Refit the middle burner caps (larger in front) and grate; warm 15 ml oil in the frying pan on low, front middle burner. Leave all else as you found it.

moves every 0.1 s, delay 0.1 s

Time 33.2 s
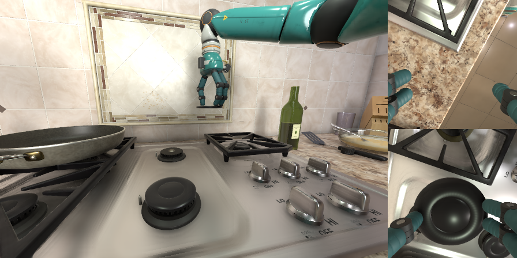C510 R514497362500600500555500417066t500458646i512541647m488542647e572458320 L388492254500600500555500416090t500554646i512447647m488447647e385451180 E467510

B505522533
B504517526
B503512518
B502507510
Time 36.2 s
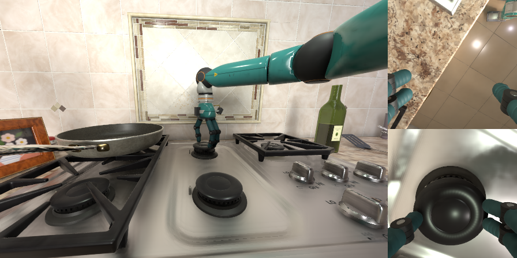C510 R511535372500600500555500416066t500458646i512541647m488542647e566476322 L388491254500600500555500416090t500554646i512447647m488447647e385451181 E467510

R500506500
R500504500
hold
hold
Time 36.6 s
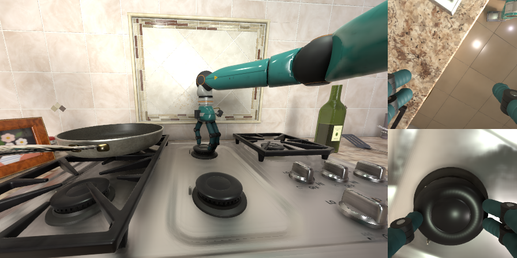C510 R511537372500600500555500416066t500458646i512541646m488542646e566477322 L388491254500600500555500416090t500554646i512447647m488447647e385451181 E467510

R500502500t500522496i500481497 L506499510t500495500i500503500m500504500
R500501500t500515498i500487499m500486499 L513497522t500487500i500511500m500511500
R500495500t500502500i500499500m500498500 L520495533t500488500i500511500m500511500
R500486500t500493500i500507500m500506500 L524494540i500511500m500511500
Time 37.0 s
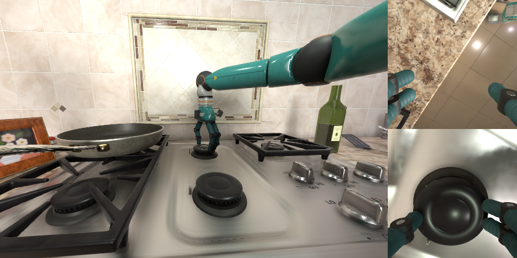C510 R511537372500600499555499416066t500458646i512541647m488542647e566477322 L393490262500600500555500416072t500544646i512455647m488455647e386451190 E467510

R500475500501500500500t500491500i500509500m500508500 L525494543t500496500i500512500m500512500
R499471499 L526494543t500497500i500512500m500512500
R495471496t500496500i500504500m500504500 L526495543t500495500i500512500m500512500e521489543
R490472493t500499500i500501500 L526495544t500489500i500505500m500505500e525485540
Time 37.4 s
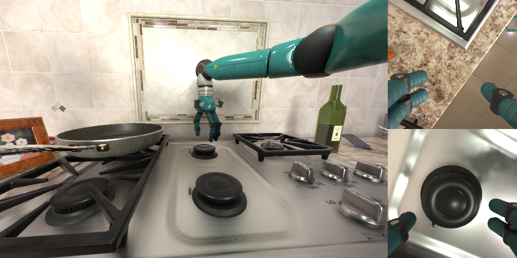C510 R510525371500600500555500416082t500450646i512549647m488549647e566471322 L404488281500600499555499417054t500539646i512468647m488468647e393449210 E467510

R479472485 L526493544t500488500i500506500m500506500e528489541
R468474478 L526495544t500497499i500504499m500504499e530495542
R462473474 L525494543t500491498i500512498m500511498
R461474473 L524494542t500496499i500503499m500503499
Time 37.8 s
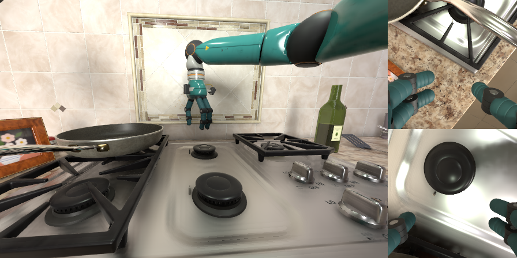C510 R498513363500600500555500417082t500450646i512549647m488549647e559466322 L416486300500600499555499417038t500530645i512475646m488475646e407445228 E467510

R461474473 L521494535t500489498i500506499m500506499
R461475472 L516497525t500501501i500496501m500496501
R460475472 L508498513t500502501
R460475472 L502499504
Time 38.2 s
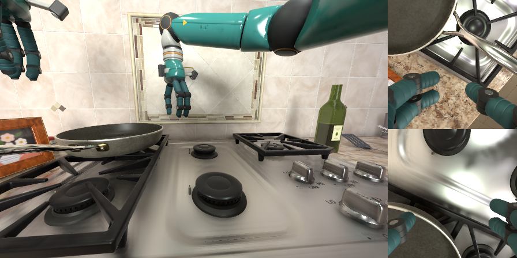C510 R483503352500600500555500417082t500450646i512549647m488549647e549462320 L423484311500600499555499416030t500524644i512477646m488477646e419445239 E467510

R460475472e467478487
R461475473e465477484
R461474473e463481481 L500500500
R462476474
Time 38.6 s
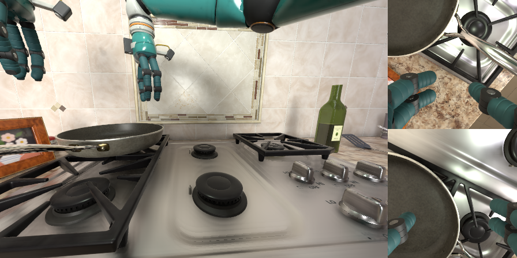C510 R463490339500600500555500416082t500450646i512549647m488549647e530452313 L423484312500600500555500416035t500527645i512474647m488474647e420445240 E467510

R469481478
R477485483
R488492491
hold
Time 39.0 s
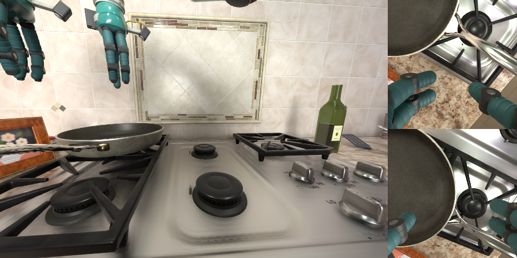C510 R453484331500600500555500417082t500450646i512549647m488549647e519447306 L423484312500600500555500416035t500527645i512474647m488474647e420445240 E467510

R500500501
hold
hold
E502500
E518500
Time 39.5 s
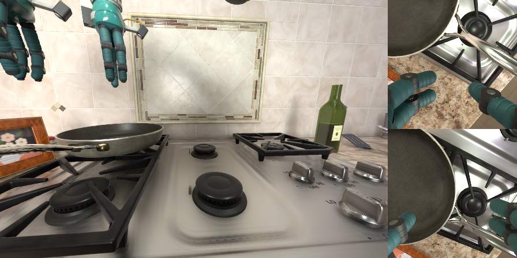C510 R453484331500600500555500417082t500450646i512549647m488549647e519447305 L423484312500600500555500416035t500527645i512474647m488474647e420445240 E467510

E547500
E579500
E600500
E603500
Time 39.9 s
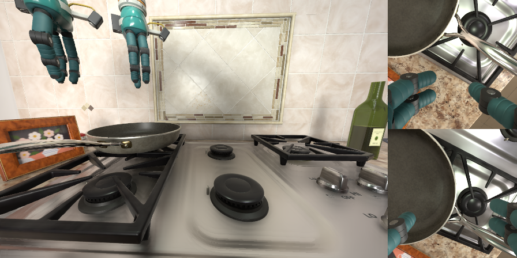C510 R470484338500600500541500409082t500450646i512549647m488549647e531447301 L438484323500600500541500409035t500527645i512474647m488474647e423445252 E476510

E584500
E552500
hold
hold
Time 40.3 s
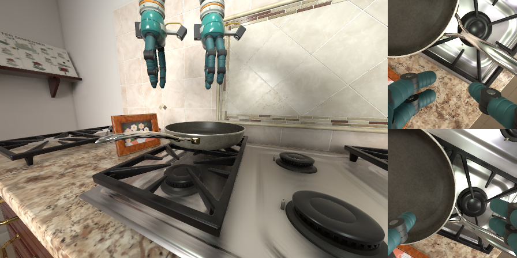C510 R516484341500600500502500400082t500450646i512549647m488549647e558447284 L480484340500600500502500400035t500527645i512474647m488474647e439445280 E499510

hold
hold
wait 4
B500502499
B501504498
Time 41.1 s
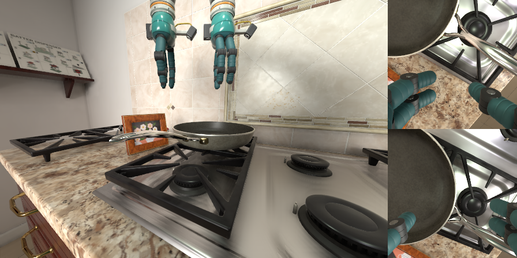C510 R518484340500600500501500400082t500450646i512549647m488549647e559447283 L482484340500600500501500400035t500527645i512474647m488474647e440445281 E500510

B502506498
B502508497
B502510497
B502511496
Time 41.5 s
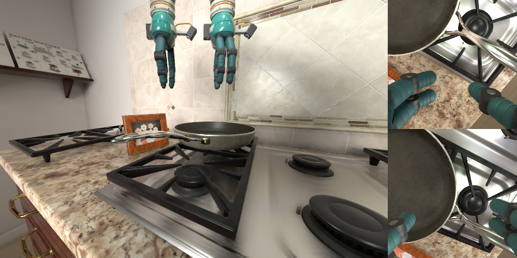C510 R518484340500600500501500400082t500450646i512549647m488549647e559447283 L482484340500600500501500400035t500527645i512474647m488474647e440445281 E500510

B502513496
B503514495
B504516495
B504517494
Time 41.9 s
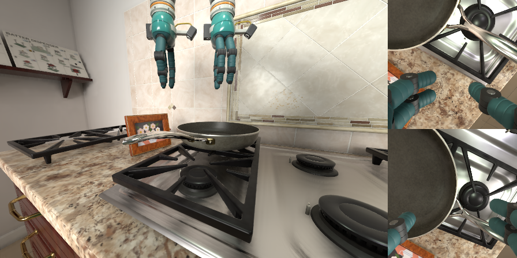C510 R518484340500600500501500400082t500450646i512549647m488549647e559447283 L482484340500600500501500400035t500527645i512474647m488474647e440445282 E500510

B504519493
B504520493
B504522493
B505523492
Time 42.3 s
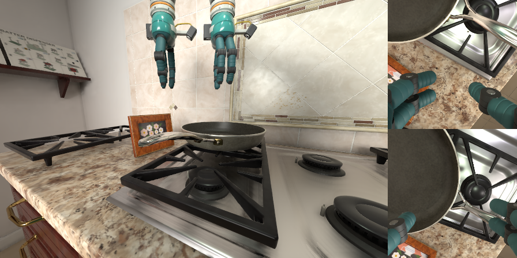C510 R518484340500600500501500400082t500450646i512549647m488549647e559447283 L482484340500600500501500400035t500527645i512474647m488474647e440445281 E500510

B505524491
B506526491
B506527491
B506528491
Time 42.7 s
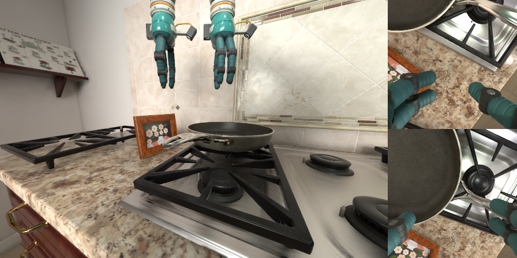C510 R518484340500600500501500400082t500450646i512549647m488549647e558447283 L482484340500600500501500400035t500527645i512474647m488474647e439445282 E500510

B506530490
B507531489
B507532489
B507533489
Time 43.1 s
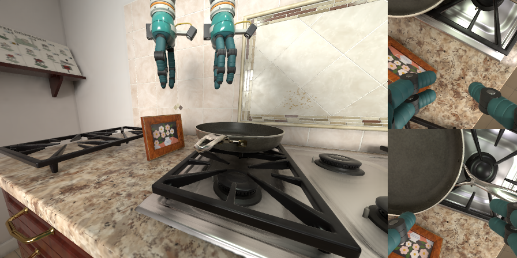C510 R518484340500600500501500400082t500450646i512549647m488549647e559447283 L482484340500600500501500400035t500527645i512474647m488474647e440445282 E500510

B507533489
B508534488
B508536488
B508537487
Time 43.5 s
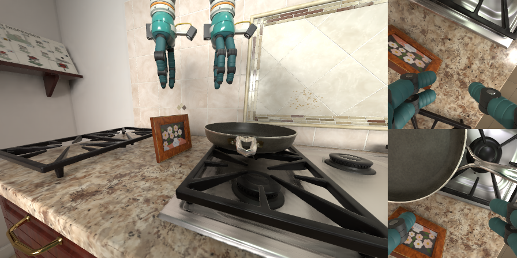C510 R518484340500600500501500400082t500450646i512549647m488549647e559447283 L482484340500600500501500400035t500527645i512474647m488474647e440445282 E500510

B508537487
B508537487
B508538487
B509539487
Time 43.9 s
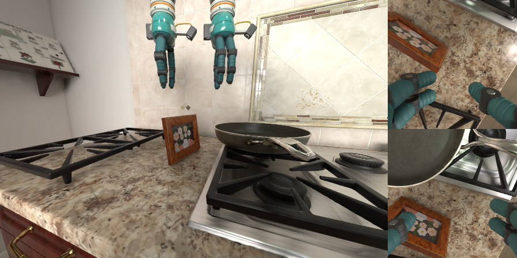C510 R518484340500600500501500400082t500450646i512549647m488549647e559447283 L482484340500600500501500400035t500527645i512474647m488474647e440445281 E500510

B509539487
B509539486
B509540486
B509540486
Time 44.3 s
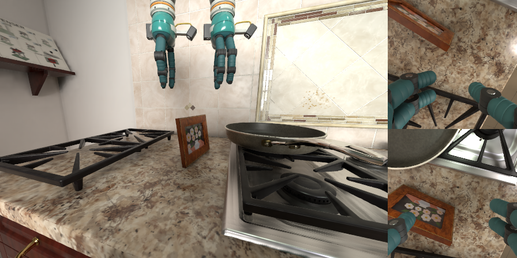C510 R518484340500600500501500400082t500450646i512549647m488549647e557447283 L482484340500600500501500400035t500527645i512474647m488474647e438445282 E500510

B508540486
B508541486
B509541486
B509540487
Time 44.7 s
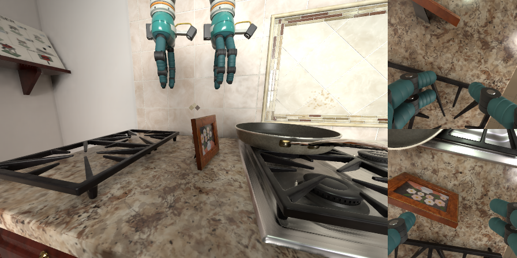C510 R518484340500600500501500400082t500450646i512549647m488549647e559447283 L482484340500600500501500400035t500527645i512474647m488474647e440445281 E500510

B509540487
B509540486
B509540486
B509540486
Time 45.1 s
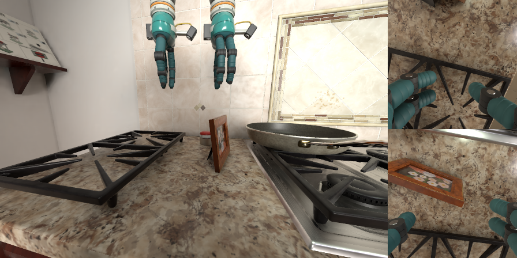C510 R518484340500600500501500400082t500450646i512549647m488549647e559447283 L482484340500600500501500400035t500527645i512474647m488474647e440445281 E500510

B509539487
B508539487
B508538487
B508538487
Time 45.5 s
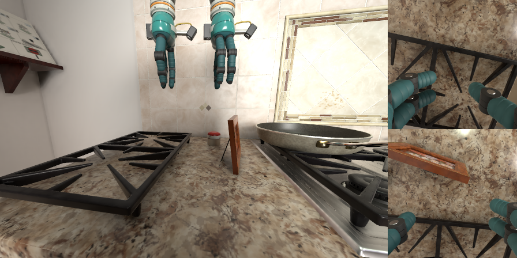C510 R518484340500600500501500400082t500450646i512549647m488549647e559447282 L482484340500600500501500400035t500527645i512474647m488474647e440445281 E500510

B508537487
B508536487
B508535488
B508535488
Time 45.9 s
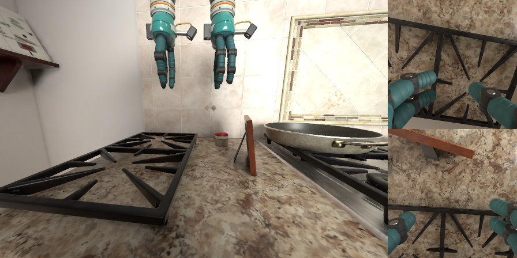C510 R518484340500600500501500400082t500450646i512549647m488549647e559447283 L482484340500600500501500400035t500527645i512474647m488474647e440445281 E500510

B507534489
B507533489
B507531489
B507530489
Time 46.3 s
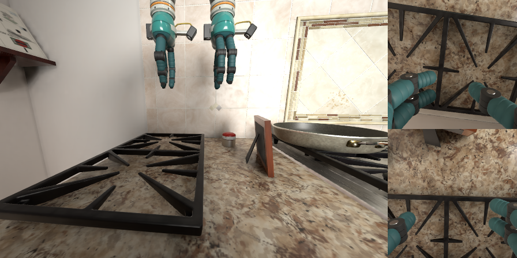C510 R518484340500600500501500400082t500450646i512549647m488549647e559447283 L482484340500600500501500400035t500527645i512474647m488474647e440445281 E500510

B506529490
B506529490
B506528491
B506526491
